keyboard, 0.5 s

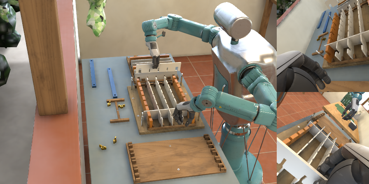R 110 970 1683, 0 100 0, 17 0 -98, 0, tips 15 38 124, 24 53 126, 7 53 124. L 219 965 1180, 0 100 0, 76 0 -65, 16, tips 15 -31 124, 23 -62 126, 6 -62 126. Base. Camera 1933, 1 56 83, 100 -2 0

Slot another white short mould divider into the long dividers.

R> d17 s121 thumb 1 0 -1
